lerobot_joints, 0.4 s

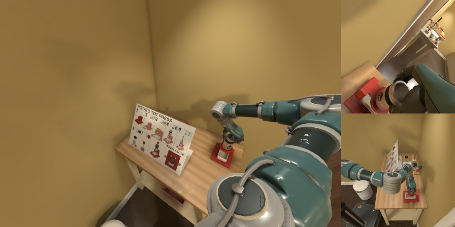R joints 56 104 -86 101 74 -93 153, 197 -607 164, -1 0 -100, -88 -47 1, 41, tips 12 18 124, 26 74 125, 7 75 126, -10 43 56, -22 42 51. Torso joints 783. Base. Camera 113 -65 715, 57 -52 -64, -68 -73 0
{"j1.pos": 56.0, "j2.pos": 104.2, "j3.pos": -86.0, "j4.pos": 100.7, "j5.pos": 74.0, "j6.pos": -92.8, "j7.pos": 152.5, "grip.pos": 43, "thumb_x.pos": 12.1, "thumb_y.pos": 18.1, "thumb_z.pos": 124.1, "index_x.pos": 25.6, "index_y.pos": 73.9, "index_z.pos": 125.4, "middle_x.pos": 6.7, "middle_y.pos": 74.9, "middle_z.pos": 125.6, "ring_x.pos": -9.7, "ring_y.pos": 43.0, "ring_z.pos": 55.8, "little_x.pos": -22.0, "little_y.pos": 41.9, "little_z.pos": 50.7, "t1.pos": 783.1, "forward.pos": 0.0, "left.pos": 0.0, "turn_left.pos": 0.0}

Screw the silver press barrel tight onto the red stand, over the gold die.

{"j1.pos": 56.2, "j2.pos": 103.4, "j3.pos": -85.7, "j4.pos": 99.1, "j5.pos": 76.0, "j6.pos": -94.2, "j7.pos": 155.2, "grip.pos": 28, "thumb_x.pos": 25.4, "thumb_y.pos": 55.3, "thumb_z.pos": 112.0, "index_x.pos": 21.6, "index_y.pos": 53.9, "index_z.pos": 120.4, "middle_x.pos": 5.3, "middle_y.pos": 55.0, "middle_z.pos": 118.6, "ring_x.pos": -9.8, "ring_y.pos": 43.2, "ring_z.pos": 55.7, "little_x.pos": -21.7, "little_y.pos": 41.9, "little_z.pos": 50.7, "t1.pos": 783.2, "forward.pos": 0.0, "left.pos": -0.1, "turn_left.pos": 0.0}
